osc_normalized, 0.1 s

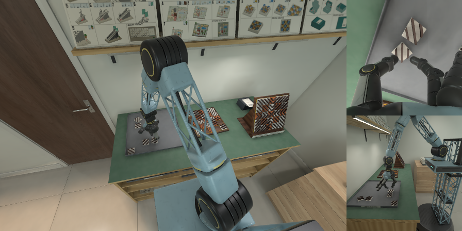R 610 197 68, 0 0 -100, 91 42 0, 30, tips 0 -28 176, 30 125 157, 0 25 178, -30 124 157. Base. Head -14 47. Camera 18 184 920, 66 -17 -73, -24 -97 0

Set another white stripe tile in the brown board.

[0.001, 0.002, -0.039, 0.000, 0.000, 0.000, 0.61, 0.000, 0.000, 0.000, 0.000, 0.000, 0.000, 0.000, 0.000, 0.000, 0.000, 0.000, 0.000, 0.000, 0.000, 0.000, 0.000, 0.000]
